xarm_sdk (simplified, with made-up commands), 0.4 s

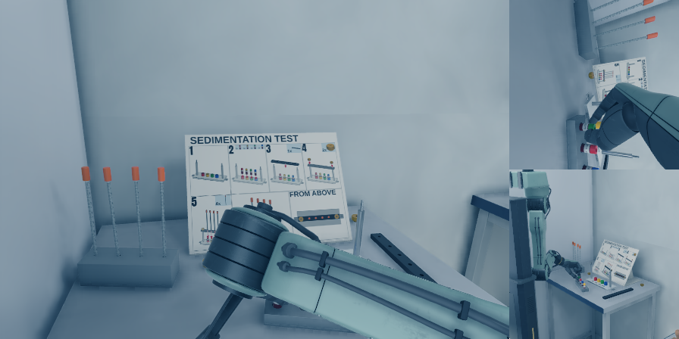R 467 67 55, 13 -63 -76, 99 12 8, 3, tips 19 39 149, 22 69 150, 8 52 88, -13 48 79. Base. Camera 57 292 394, 88 -39 -27, -40 -92 2
arm.set_servo_cartesian([467.3, 66.8, 54.8, 174.2, 39.9, 93.1])
arm.set_gripper_position(19)
arm.move_thumb(19.3, 39.0, 148.7)
arm.move_index(21.5, 69.1, 150.0)
arm.move_middle(8.0, 52.2, 88.4)
arm.move_ring(-13.3, 48.4, 78.6)
base.move(0.0, 0.0, 0.0)

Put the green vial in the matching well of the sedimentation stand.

arm.set_servo_cartesian([475.9, 54.1, 82.2, 174.2, 39.9, 94.0])
arm.set_gripper_position(2)
arm.move_thumb(20.5, 51.7, 145.4)
arm.move_index(22.7, 58.1, 147.0)
arm.move_middle(8.0, 52.3, 81.6)
arm.move_ring(-13.3, 48.4, 72.8)
base.move(-0.1, 0.0, 0.0)
